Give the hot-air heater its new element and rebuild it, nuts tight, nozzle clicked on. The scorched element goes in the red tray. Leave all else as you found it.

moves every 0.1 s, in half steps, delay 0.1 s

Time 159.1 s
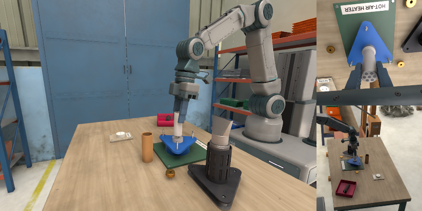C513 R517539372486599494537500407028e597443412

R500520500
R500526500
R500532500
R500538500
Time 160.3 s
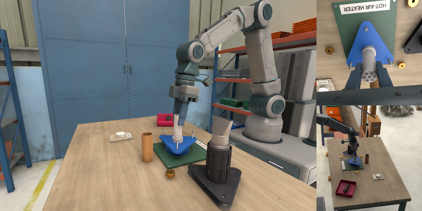C513 R517541372485599494537500407028e596444412

hold
hold
R503498500500500500532
hold
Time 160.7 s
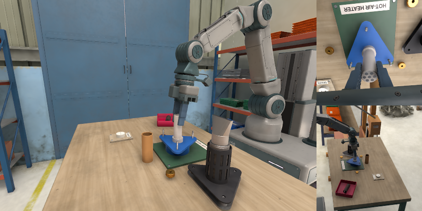C513 R517541372486599494537500407032e596444411

hold
hold
R499488499500488500500
R497468500501470499500
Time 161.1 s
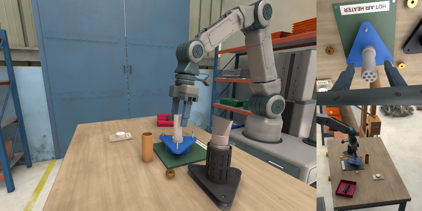C513 R517541372486599494538500407060e596444412

R490456498503452497500
R479456489503436495500e474508513
R468470483505426493510
R460488482506422495500
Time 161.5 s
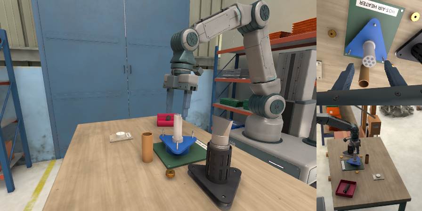C513 R514532370491599492570500429060e595444413

R457504479507422496500
R459512478509424498500
R457514479507424499500
R456514478507422499500
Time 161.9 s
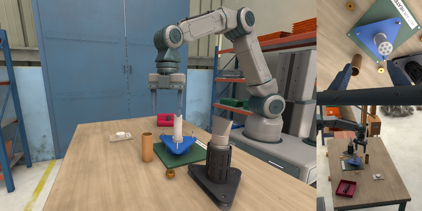C513 R505533366499600495597500477070e581450413

R452520476507424499500
R446528473507428502500
R452534476505444503500
R466538483503472503500
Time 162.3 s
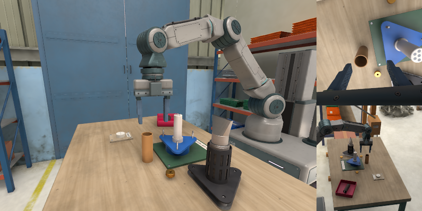C513 R495537361500600499595500531070e568459410

R481532490
hold
R500502500500500500500
hold
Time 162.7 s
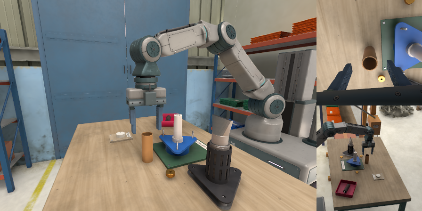C513 R491542359500600500593500537070e562464408

hold
R500520500
R500540500
R500550500
